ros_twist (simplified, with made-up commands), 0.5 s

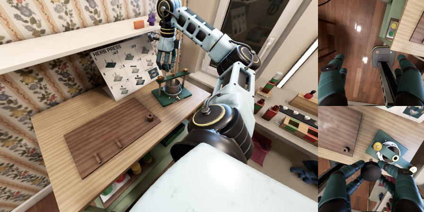R 373 -536 253, 0 1 -100, 10 -99 -1, 26, tips 19 -21 130, 19 22 130, -19 23 131, -19 -22 131. L 387 240 246, 0 0 -100, 0 -100 0, 112, tips 19 66 131, 19 -66 131, -19 -66 131, -19 66 131. Base. Head -56 47. Camera 97 -67 550, 38 -57 -73, -83 -56 0

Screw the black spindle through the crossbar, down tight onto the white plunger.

right_twist: {linear: {x: 0.008, y: -0.141, z: -0.015}, angular: {x: -0.02, y: 0.00, z: 1.08}}
right_gripper: {position: 0.012}
right_thumb: {thumb_x: 0.000, thumb_y: 0.000, thumb_z: 0.000}
right_index: {index_x: 0.000, index_y: 0.000, index_z: 0.000}
right_middle: {middle_x: 0.000, middle_y: 0.000, middle_z: 0.000}
right_ring: {ring_x: 0.000, ring_y: 0.000, ring_z: 0.000}
left_twist: {linear: {x: 0.000, y: -0.001, z: 0.000}, angular: {x: 0.00, y: 0.00, z: 0.00}}
left_gripper: {position: 0.112}
left_thumb: {thumb_x: 0.000, thumb_y: 0.000, thumb_z: 0.000}
left_index: {index_x: 0.000, index_y: 0.000, index_z: 0.000}
left_middle: {middle_x: 0.000, middle_y: 0.000, middle_z: 0.000}
left_ring: {ring_x: 0.000, ring_y: 0.000, ring_z: 0.000}
cmd_vel: {linear: {x: 0.000, y: 0.000}, angular: {z: 0.000}}
head: {pan: 0.00, tilt: 0.00}
